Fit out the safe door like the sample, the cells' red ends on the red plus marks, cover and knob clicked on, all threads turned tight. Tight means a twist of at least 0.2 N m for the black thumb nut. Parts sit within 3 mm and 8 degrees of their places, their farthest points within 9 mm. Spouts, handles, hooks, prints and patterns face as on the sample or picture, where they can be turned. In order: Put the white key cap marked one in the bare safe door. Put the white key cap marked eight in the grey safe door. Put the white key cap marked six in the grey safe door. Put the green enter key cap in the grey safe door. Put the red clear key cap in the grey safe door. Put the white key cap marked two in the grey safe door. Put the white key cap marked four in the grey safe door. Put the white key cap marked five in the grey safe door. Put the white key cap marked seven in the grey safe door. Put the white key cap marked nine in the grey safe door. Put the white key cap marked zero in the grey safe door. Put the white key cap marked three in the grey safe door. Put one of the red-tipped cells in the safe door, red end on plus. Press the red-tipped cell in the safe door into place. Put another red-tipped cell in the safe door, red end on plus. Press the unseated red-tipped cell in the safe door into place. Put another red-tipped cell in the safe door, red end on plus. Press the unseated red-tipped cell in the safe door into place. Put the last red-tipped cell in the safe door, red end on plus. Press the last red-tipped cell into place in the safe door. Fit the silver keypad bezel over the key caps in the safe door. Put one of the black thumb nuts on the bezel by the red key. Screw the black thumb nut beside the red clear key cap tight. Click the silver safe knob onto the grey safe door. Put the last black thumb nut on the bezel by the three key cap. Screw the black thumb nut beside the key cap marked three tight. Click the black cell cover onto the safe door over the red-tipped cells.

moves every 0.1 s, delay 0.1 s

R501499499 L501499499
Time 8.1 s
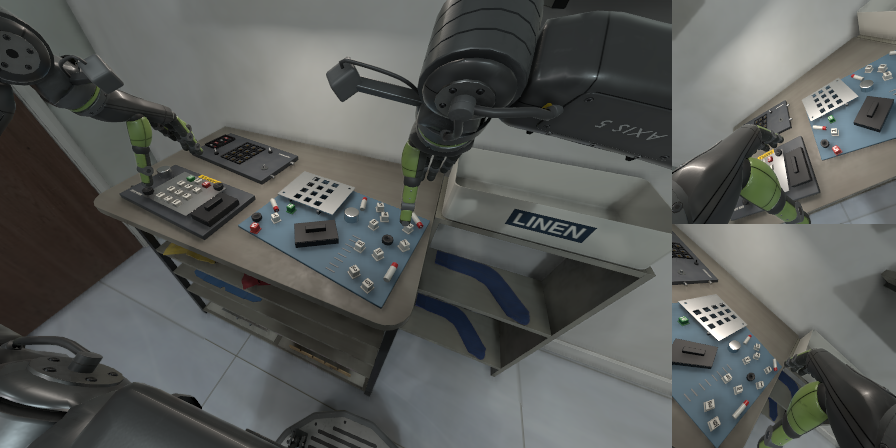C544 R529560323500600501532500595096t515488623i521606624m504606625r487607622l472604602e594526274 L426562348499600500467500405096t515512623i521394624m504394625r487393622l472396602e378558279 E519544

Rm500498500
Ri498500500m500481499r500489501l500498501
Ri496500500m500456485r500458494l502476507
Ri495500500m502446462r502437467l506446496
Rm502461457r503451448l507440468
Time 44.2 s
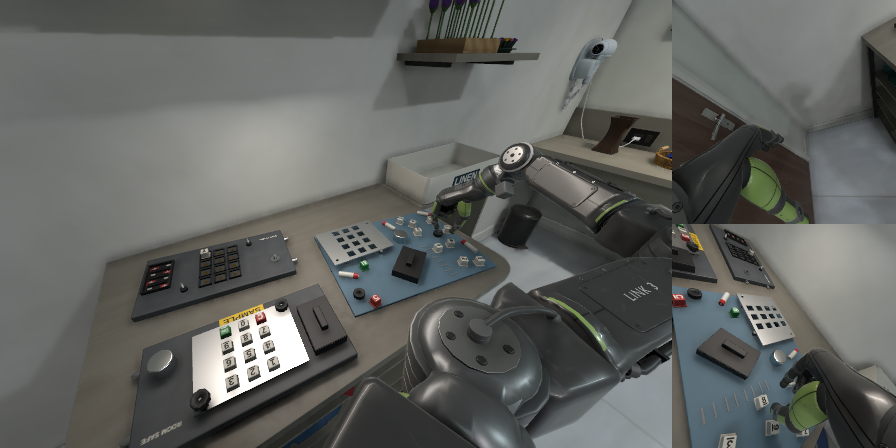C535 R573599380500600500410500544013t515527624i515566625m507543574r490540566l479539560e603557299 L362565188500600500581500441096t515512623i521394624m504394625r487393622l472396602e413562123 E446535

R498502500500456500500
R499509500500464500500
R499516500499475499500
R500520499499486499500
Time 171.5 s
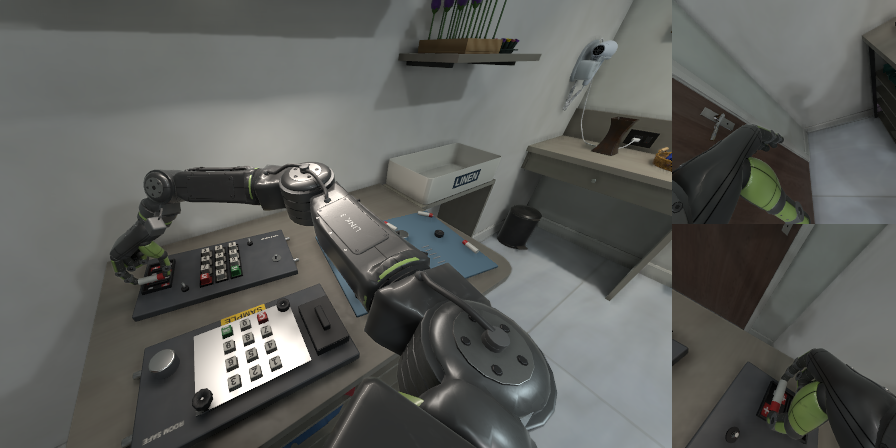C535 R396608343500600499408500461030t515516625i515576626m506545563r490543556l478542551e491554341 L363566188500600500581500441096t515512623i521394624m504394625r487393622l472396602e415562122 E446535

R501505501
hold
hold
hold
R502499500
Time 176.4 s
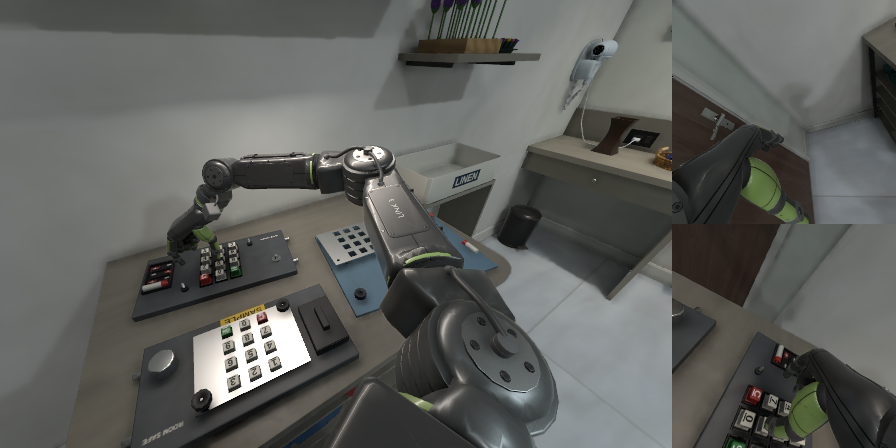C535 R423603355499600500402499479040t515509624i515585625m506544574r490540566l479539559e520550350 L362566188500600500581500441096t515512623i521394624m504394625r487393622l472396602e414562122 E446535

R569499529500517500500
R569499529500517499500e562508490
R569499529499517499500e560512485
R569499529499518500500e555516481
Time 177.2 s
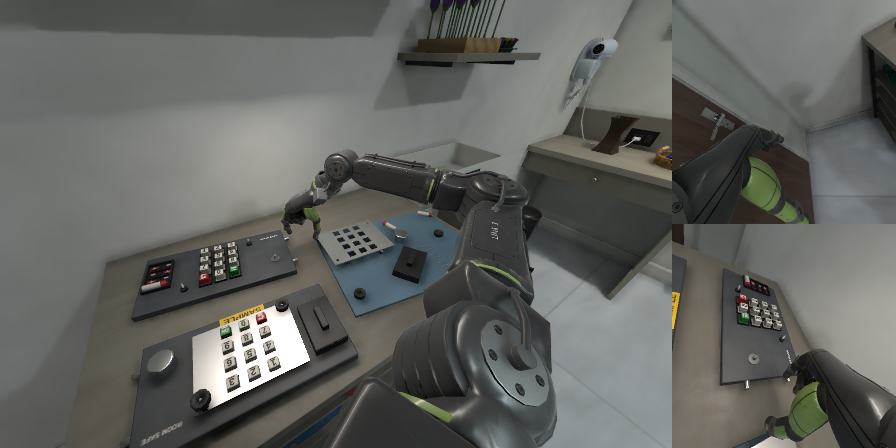C535 R481603381499600500405499531040t515509624i515584625m506544574r490540566l479539559e571560339 L362565188500600500581500441096t515512623i521394624m504394625r487393622l472396602e414562122 E446535

R568499530500517499500
R568500529500518499500
R567500529500518499500e518516480
R565499529500517500500
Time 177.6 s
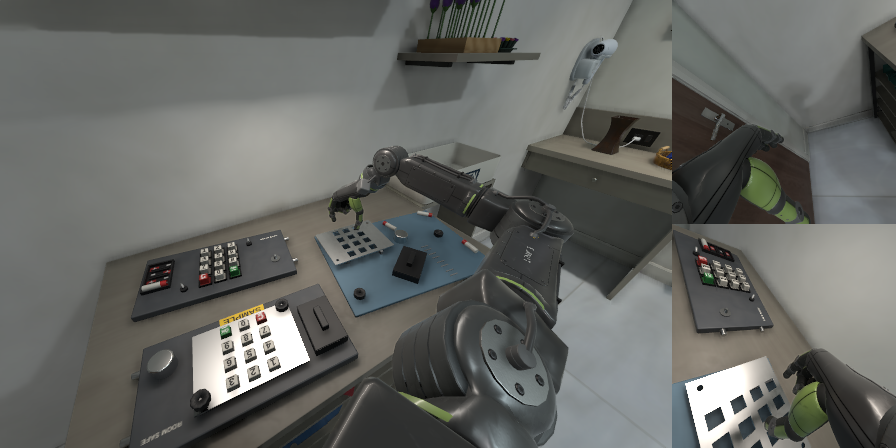C535 R511603393499600500416499554040t515509624i515584625m506544574r490540566l479539559e584567329 L362565188500600500581500441096t515512623i521394624m504394625r487393622l472396602e414562122 E446535

R561500527500515500500
R550504522500513499500
R537508517501510499500
R521513510501506499500
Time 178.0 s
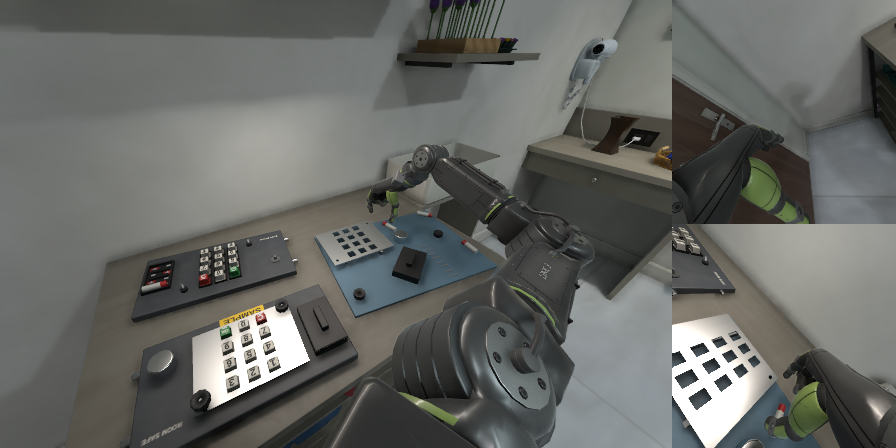C535 R537604405498600499431499572040t515509624i515584625m506544574r490540566l479539559e588572323 L362566188500600500581500441096t515512623i521394624m504394625r487393622l472396602e413563122 E446535

R510517505
R502513501
R500507500
R499503500
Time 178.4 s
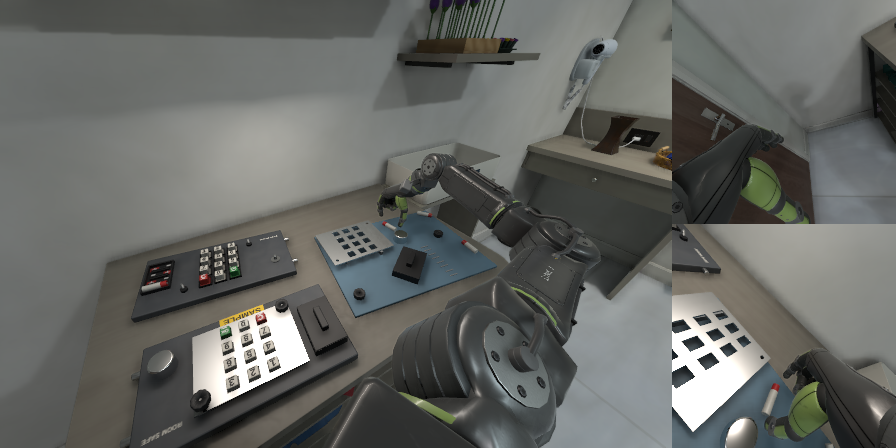C535 R544611407499600500434499576040t515509624i515584625m506544574r490540566l479539559e589572322 L362566188500600500581500441096t515512623i521394624m504394625r487393622l472396602e413562122 E446535

hold
hold
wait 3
R498498500
hold
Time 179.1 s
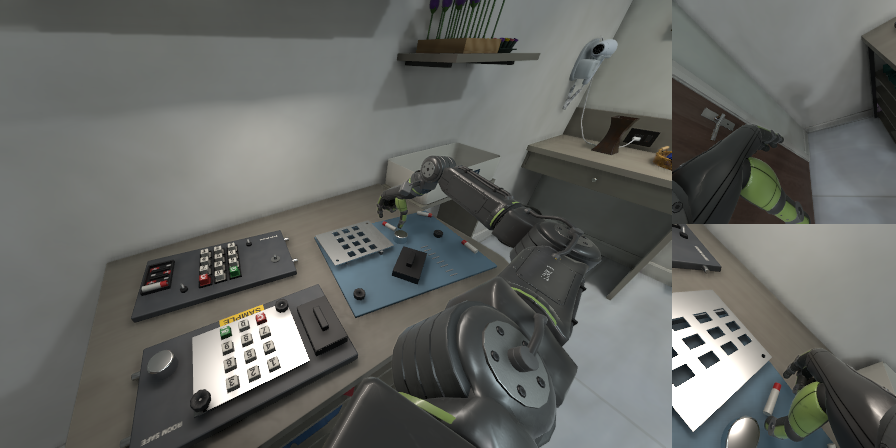C535 R544611408499600500434499576040t515509624i515584625m506544574r490540566l479539559e590572322 L362566188500600500581500441096t515512623i521394624m504394625r487393622l472396602e413562122 E446535

hold
hold
R499503499500501500500
R499507499e500505499
R500510500
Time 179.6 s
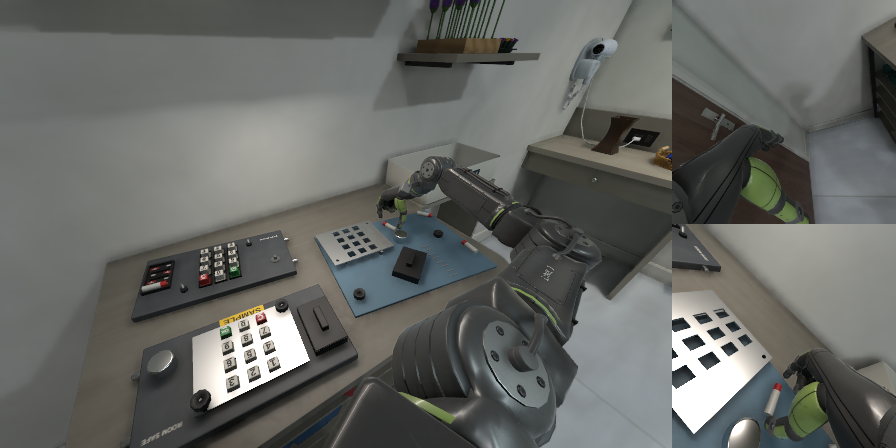C535 R543612407499600500435499576040t515509624i515584625m506544574r490540566l479539559e590572322 L362566188500600500581500441096t515512623i521394624m504394625r487393622l472396602e413562122 E446535

R500510500
R499506500
hold
R499499500
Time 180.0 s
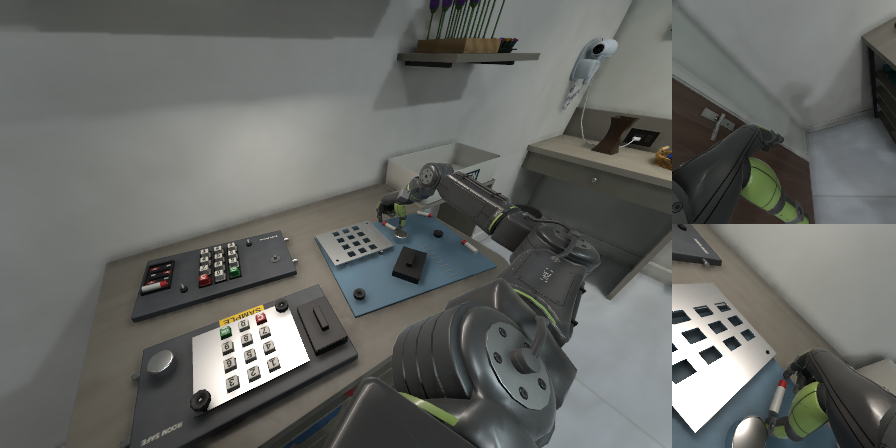C535 R543616407499600500435499576040t515509624i515584625m506544574r490540566l479539559e590574321 L362566188500600500581500441096t515512623i521394624m504394625r487393622l472396602e413563122 E446535

hold
Rt500504500i500494500
hold
Rt500504500i500494500
Rt500503500i500495500
Rt500503500i500495500
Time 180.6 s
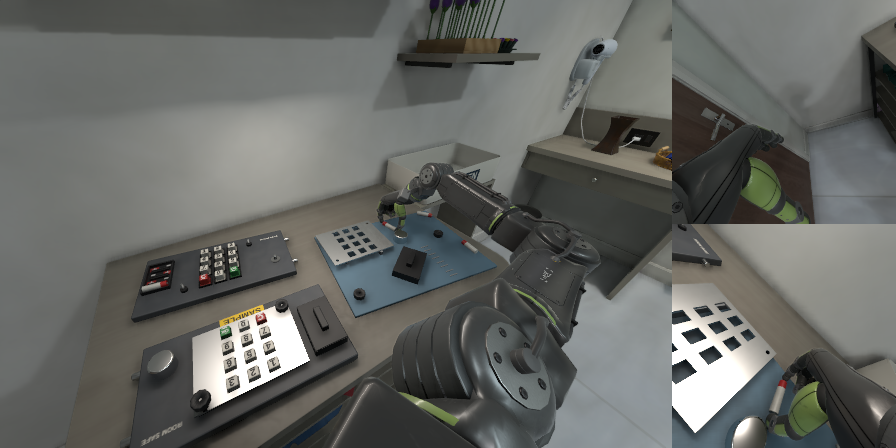C535 R543616407499600500435499576033t515513624i515579625m506544574r490540566l479539559e590574321 L362566188500600500581500441096t515512623i521394624m504394625r487393622l472396602e413563122 E446535

Rt500499500i501500500
Rt500504500i501496500
Rt501509499i501492499m500500497r500500497l500500498
R499499500t501510499i501491499
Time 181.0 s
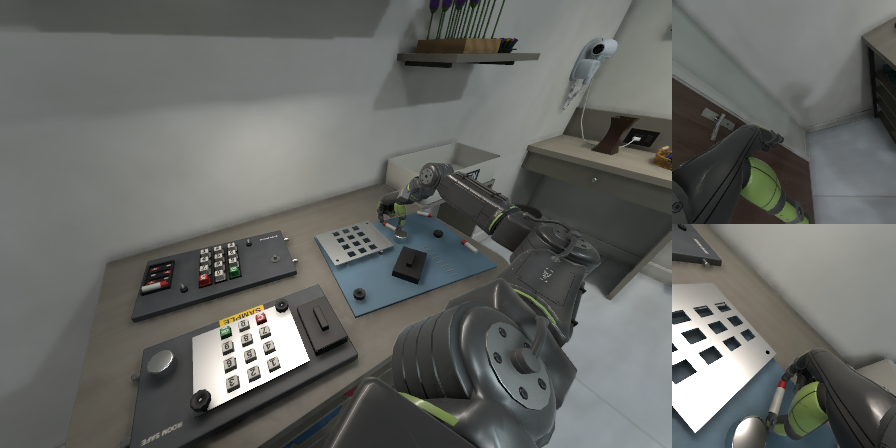C535 R543616407499600500435499576032t515513625i515577625m506544574r490540566l479539559e590574321 L362566188500600500581500441096t515512623i521394624m504394625r487393622l472396602e413563122 E446535

R499496500t501511499i501489499m500500497r500500497l501500497
R498491500m500500497r500500497
R496482499m500500497r500500497l501501498
R492475497500499500500m500500497r500500497l500500498
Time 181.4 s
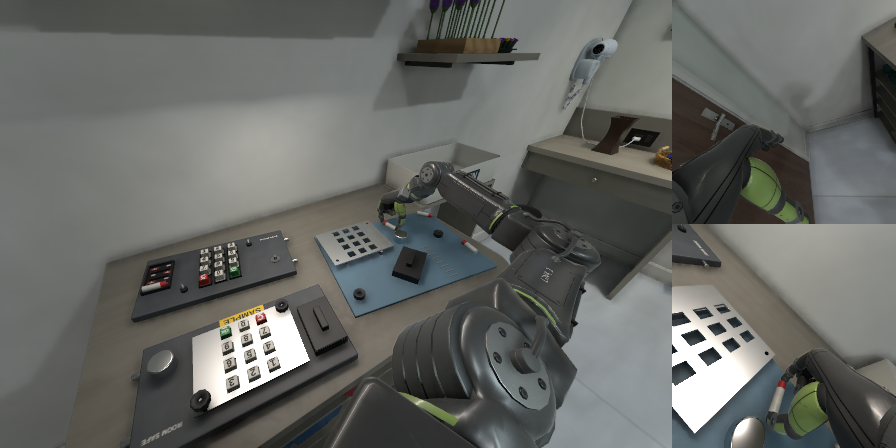C535 R543614407499600500435499576030t515515625i516575626m506544570r490540562l479539556e590574321 L362566188500600500581500441096t515512623i521394624m504394625r487393622l472396602e413563122 E446535

R481472493500496500500
R468474488499492499500m500500497r500501497l500500498
R452481483500488499500
R440489478500486500500m500500497l500501498e489495513
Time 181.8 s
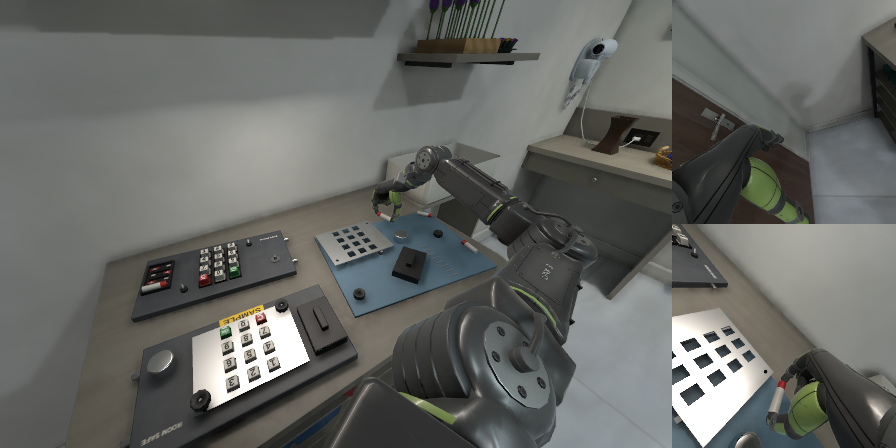C535 R536603404499600500431499572030t515515625i516575626m506544566r490540559l479540554e588571324 L362566188500600500581500441096t515512623i521394624m504394625r487393622l472396602e413563122 E446535

R433496474500484500500i500490498m500501498r499501498
R430498473499484500500
R430500473499483501500
R430500473500483501500t501511498m500501499r500502499l500501499
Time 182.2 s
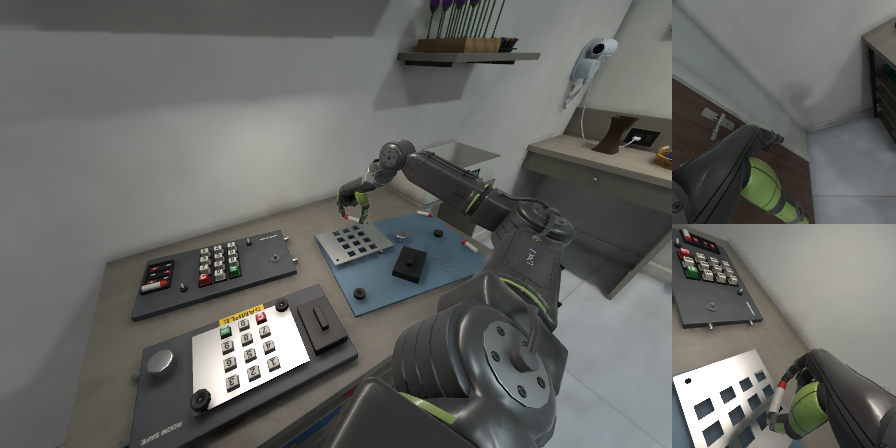C535 R508600394500600500416500555030t515515625i515575625m506545563r490542557l478541552e582567331 L362565188500600499581500441096t515512623i521394624m504394625r487393622l472396602e414562122 E446535

R430499473500483501500
R429499473500483500500
R430500473500483500500
R430500473500484501500e450478521
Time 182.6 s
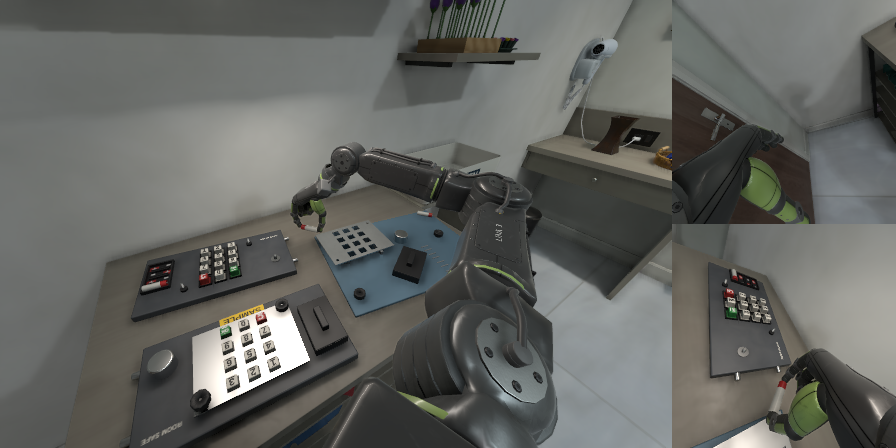C535 R478600382500600500405500532031t516515624i514575625m506546562r490543556l478542551e568559341 L362565188500600499581500441096t515512623i521394624m504394625r487393622l472396602e414562122 E446535

R431499474500484501500
R431497474500483501500
R431499473500483501500
R430499473500484501500
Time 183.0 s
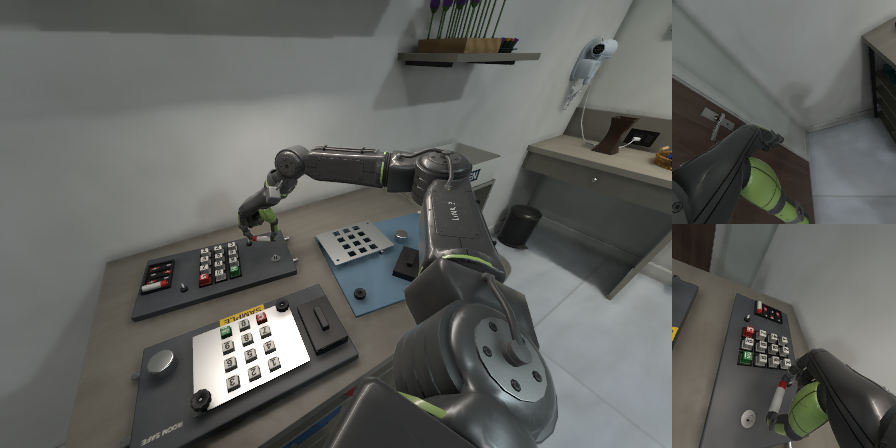C535 R448601371500600499400500507031t516515624i514575625m506546562r490543556l478542551e545551349 L362565188500600499581500441096t515512623i521394624m504394625r487393622l472396602e414562122 E446535

R431500473500484500500e430496499
R431499473500483501500e427501493
R433499474501484501500e429505486
R438500475501485501500t500511499e432507479
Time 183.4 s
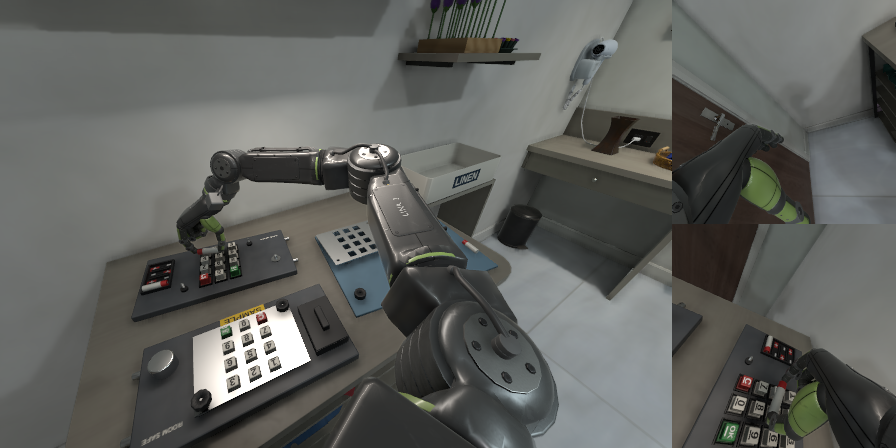C535 R418601359500600499402500482031t516515624i514575625m506546562r490543556l478542551e515549349 L362566188500600499581500441096t515512623i521394624m504394625r487393622l472396602e414562122 E446535

R449504480500488501500
R463510485500491501500
R479515492501494501500
R491518497
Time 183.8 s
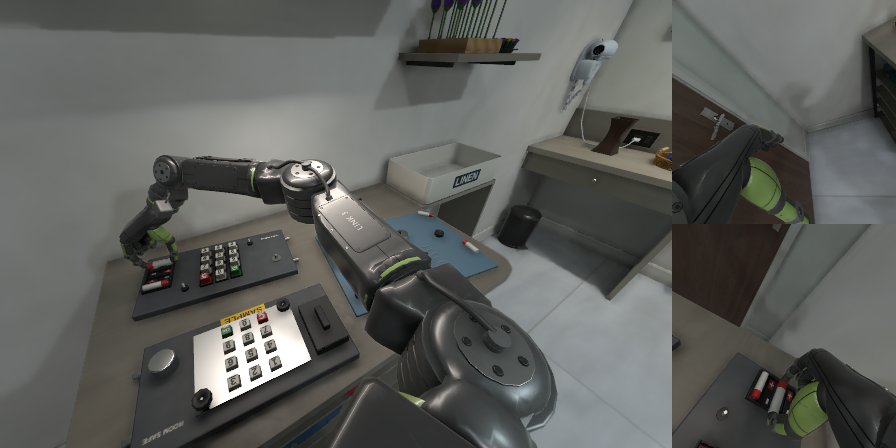C535 R396603350500600499407500464031t515515624i514575625m506546562r490543556l478542551e489554340 L362566188500600500581500441096t515512623i521394624m504394625r487393622l472396602e415562122 E446535

R498514500
R500507500
R501502500
hold
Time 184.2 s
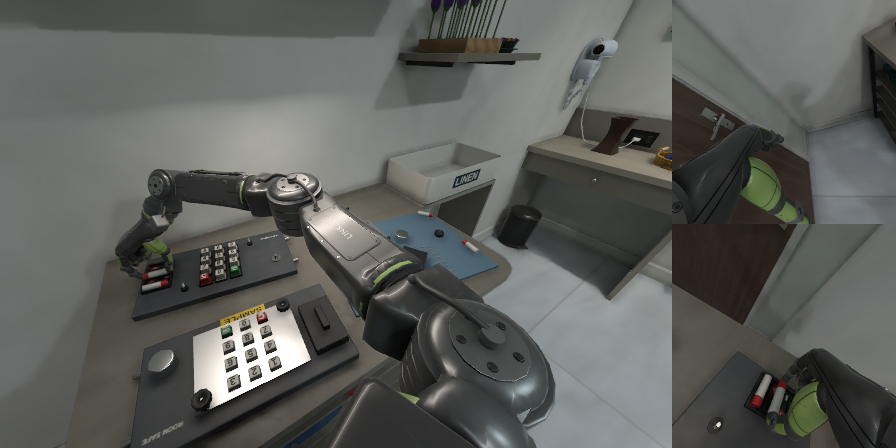C535 R393609349500600500408500462031t515515624i514575625m506546562r490543556l478542551e485558338 L363565188500600499581500441096t515512623i521394624m504394625r487393622l472396602e414562122 E446535

hold
hold
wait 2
R503498500t499511499i502489498
R504498501
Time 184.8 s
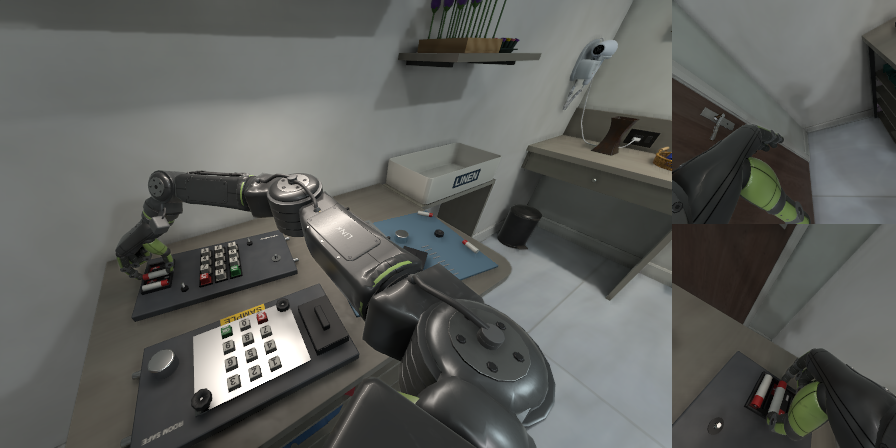C535 R393610349500600500408499462031t515515624i514575625m506546562r490543556l478542551e486558338 L362565188500600500581500441096t515512623i521394624m504394625r487393622l472396602e414562122 E446535

hold
hold
hold
R500499499499501500500
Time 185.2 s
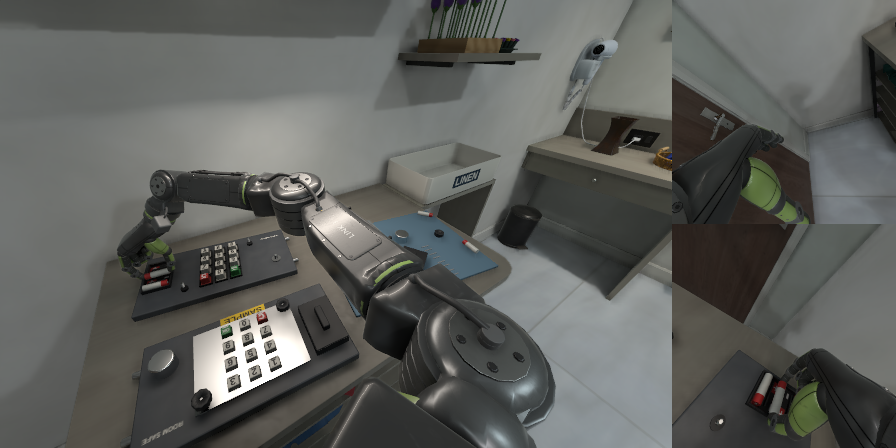C535 R394609349500600500408499462031t514514624i515575625m506546562r490543556l478542551e486558339 L362565188500600500581500441096t515512623i521394624m504394625r487393622l472396602e414562122 E446535

R500499499499502500500
R500500499
R501502500t502511499i501490499
R501504500
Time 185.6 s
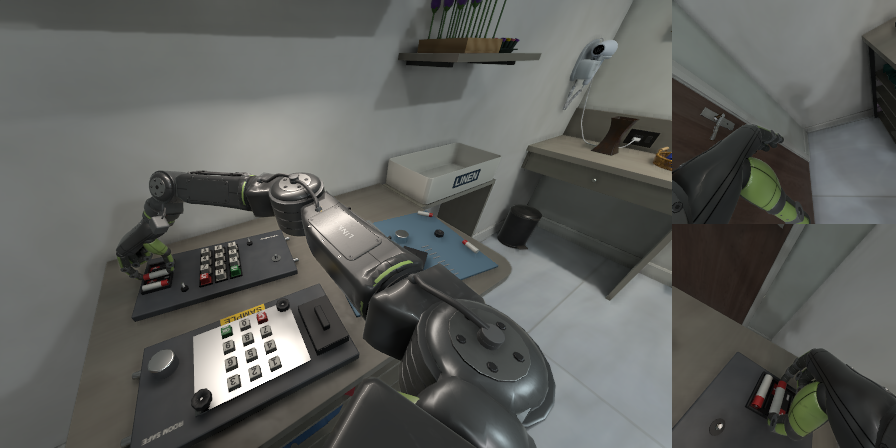C535 R393610349500600499407499464031t514514624i515575625m506546562r490543556l478542551e486558339 L362565188500600500581500441096t515512623i521394624m504394625r487393622l472396602e414562122 E446535

R501504500
R501502500
hold
R502500500
hold
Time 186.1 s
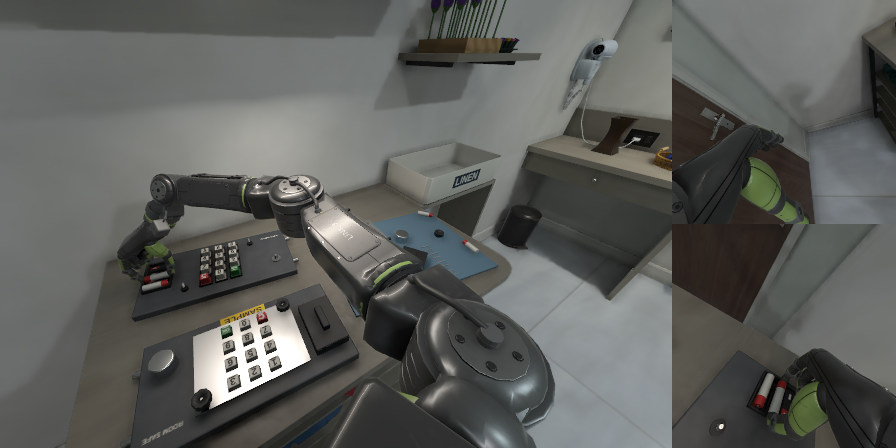C535 R393611349500600499407499464031t515515624i515575626m506546562r490543556l478542551e486559339 L362565188500600500581500441096t515512623i521394624m504394625r487393622l472396602e414562122 E446535

Rt501508499i500492499
Rt500503500i500497500
Rt500499500i500501500
Rt500497500i500503500
Rt500495500i500505500
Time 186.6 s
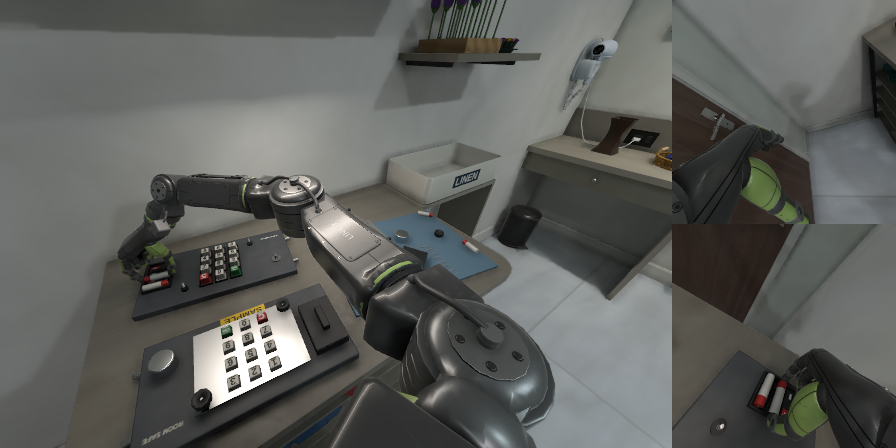C535 R393611349500600499407499463033t515514624i515577626m506546562r490543556l478542551e486559339 L362565188500600500581500441096t515512623i521394624m504394625r487393622l472396602e414562122 E446535

Rt500495500i500507500m500499505r500498504l500500503
Rt500499500i500504500m500499506l500499503
Rm500500506r500498506l501498506
R501498500m500500506l501499503
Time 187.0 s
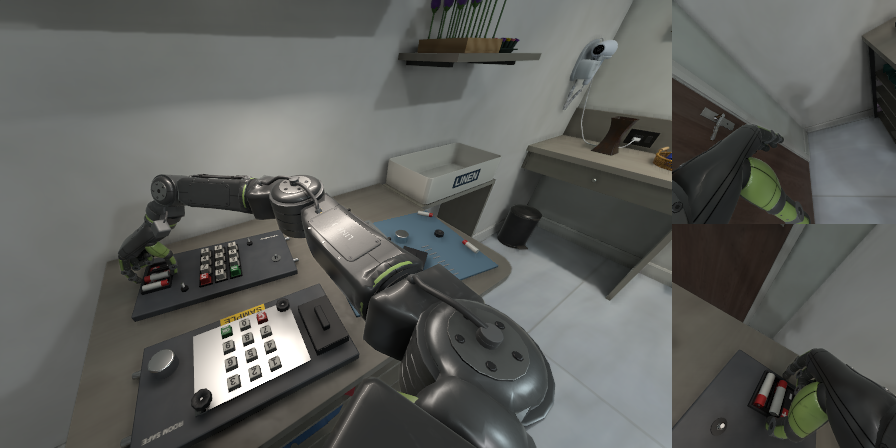C535 R393612349500600499407499463039t515510624i515583626m506544568r490541559l478541554e486559339 L362565188500600500581500441096t515512623i521394624m504394625r487393622l472396602e414562122 E446535

R501493500m500499505r500500504l500500503
R502488501m500499504r500500502l500500502
R508488503r500500502
R516491506r500500502
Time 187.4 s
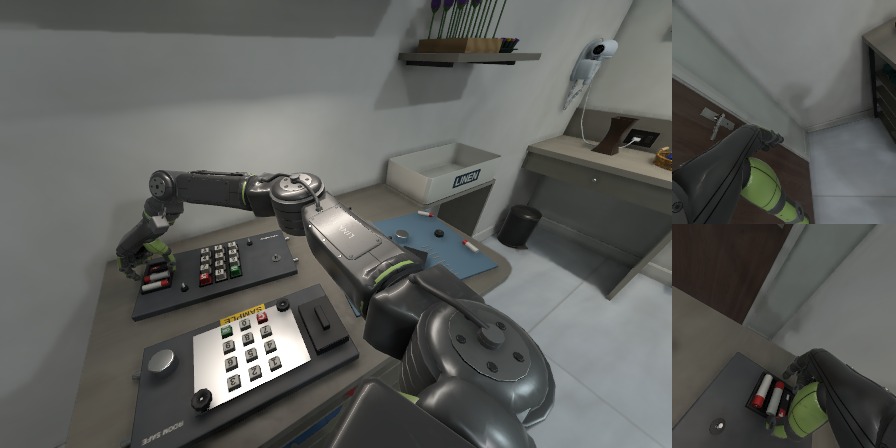C535 R394609349500600499407499463038t515510624i515583626m506544574r490541564l478540558e487558339 L362565188500600500581500441096t515512623i521394624m504394625r487393622l472396602e414562122 E446535

R521496508501500500500l501500501e520492511
R521500509
R514505505l500499501
R505508502
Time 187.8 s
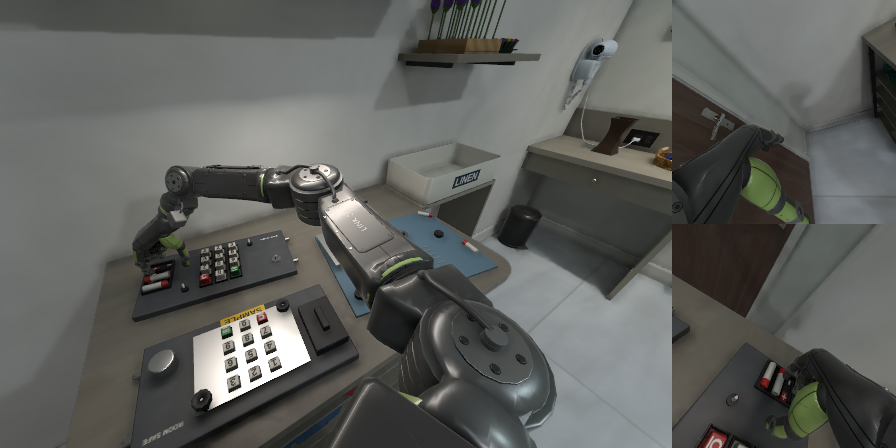C535 R401608352500600500407500464038t515510624i515583626m506544574r490541566l479540559e494556343 L362566188500600500581500441096t515512623i521394624m504394625r487393622l472396602e414562122 E446535

R501508500
R501508500
R502510500
R502511501i500501500
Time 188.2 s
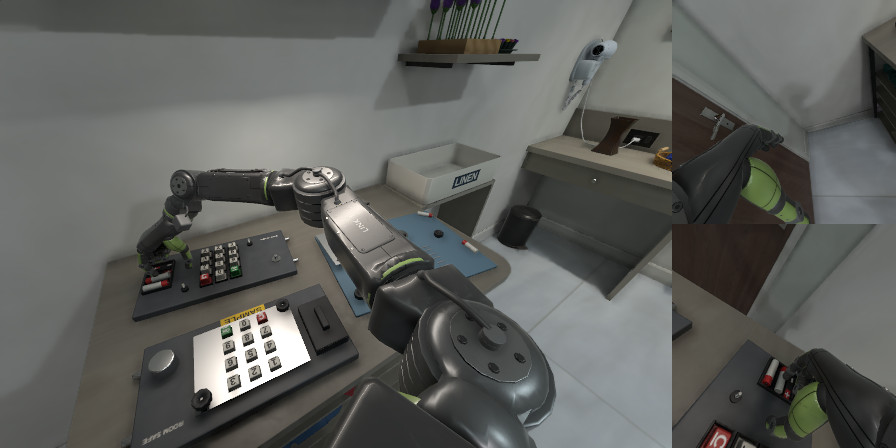C535 R401610353498600500407498464037t515510624i515582626m506544574r490541566l478539560e495557344 L362566188500600500581500441096t515512623i521394624m504394625r487393622l472396602e414562123 E446535

R502511501
Ri500502500
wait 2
R502507501t500499500i500505500
R502503501
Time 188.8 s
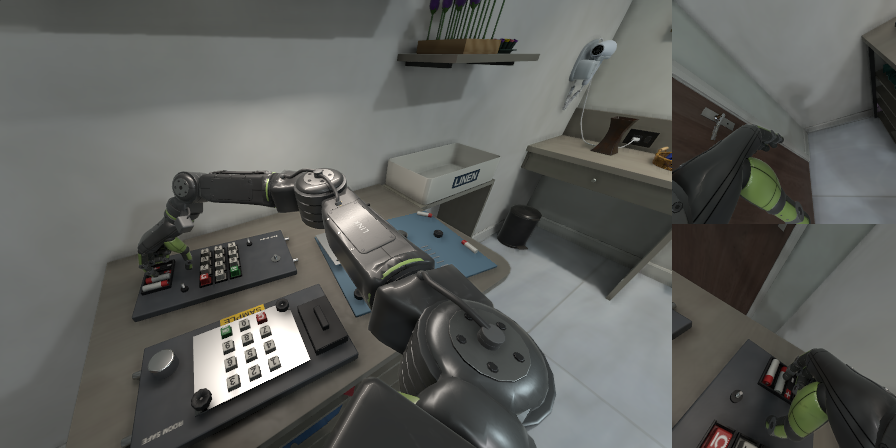C535 R401611353497600499407497464037t515510624i515581625m506544574r490541566l478539560e495558345 L362566188500600500581500441096t515512623i521394624m504394625r487393622l472396602e414562123 E446535

R501494501i500505500
R502486501
R508480503501501499500i500501500
R517482507501502500500i500498500
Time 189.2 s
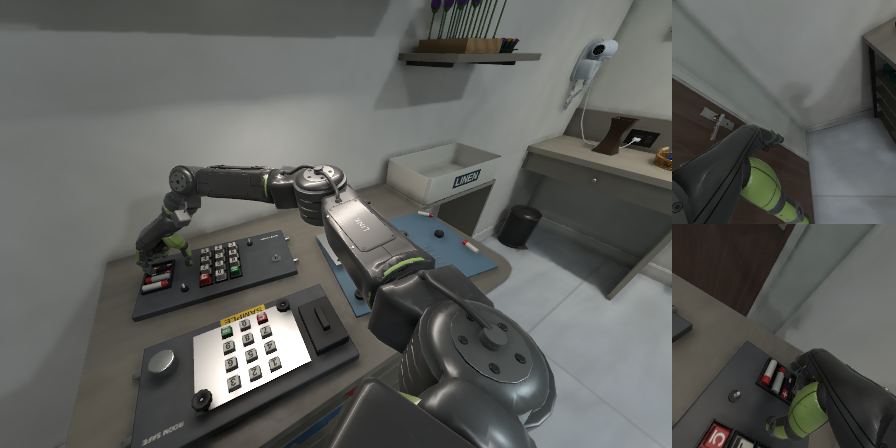C535 R402607352500600500407499464040t515510624i515586625m506544574r490541566l478539560e496556344 L362566188500600499581500441096t515512623i521394624m504394625r487393622l472396602e414562122 E446535

R531488514502504501500e531489512
R544495521503506501500e547490514
R555498526503507501500e556496514
R562499529503507501500e562499510
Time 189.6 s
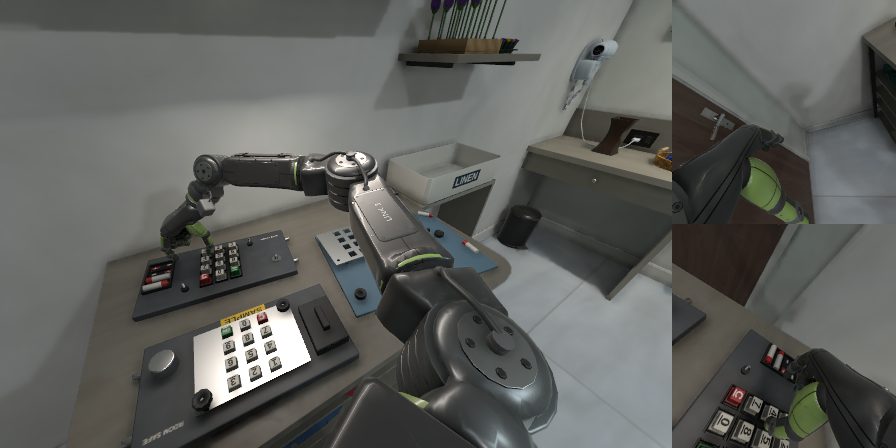C535 R416603360499600504405500470040t515509624i515585625m506544574r490541566l478539560e509552349 L362566188500600500581500441096t515512623i521394624m504394625r487393622l472396602e414562122 E446535

R564499530504508501500e563501505
R565499529504508501500e561502500
R565499528504508501500
R565499528504508501500
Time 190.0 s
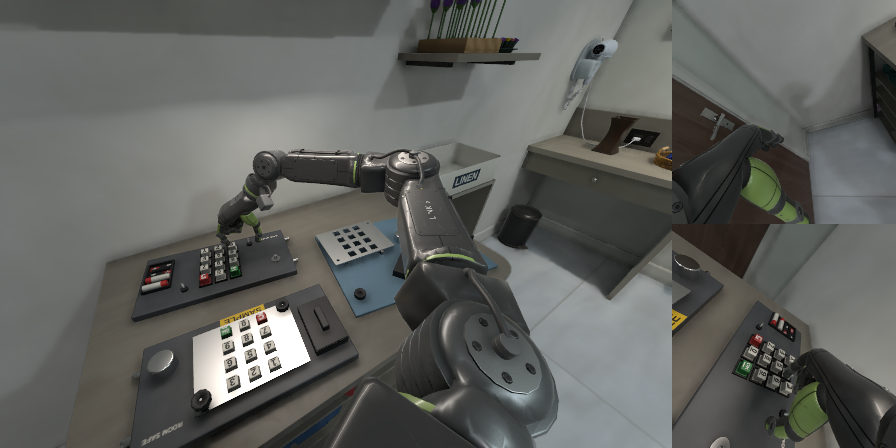C535 R443603373497599510402499482040t515509624i515585625m506544574r490541566l478539560e536552351 L362566188500600500581500441096t515512623i521394624m504394625r487393622l472396602e414562122 E446535

R565500528504508500500
R565499528504508500500
R565499527504508500500
R565499526504508499500
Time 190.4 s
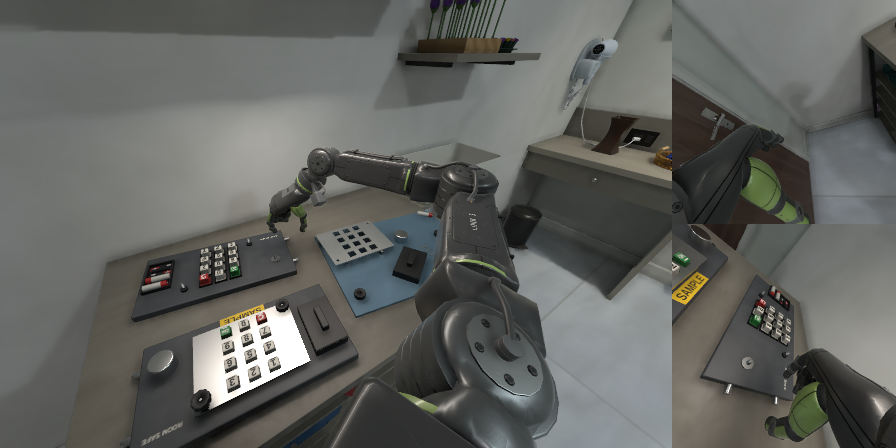C535 R471603385497599516400498494040t515509624i515585625m506544574r490541566l478539560e559557345 L362566188500600500581500441096t515512623i521394624m504394625r487393622l472396602e414562122 E446535

R564499526504508499500
R564499526505508499500
R565500526505508499500
R565500525504508499500e524514479
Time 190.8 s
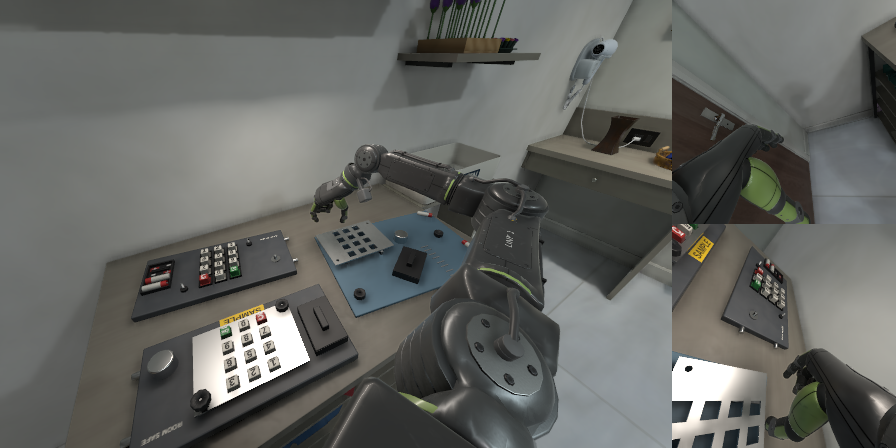C535 R499603396500597523400499506040t515509624i515585625m506544574r490541566l478539560e575562336 L362565188500600500581500441096t515512623i521394624m504394625r487393622l472396602e414562122 E446535

R565499525504508499500
R565500524505508499500
R565500524505508499500
R565500523504508499500
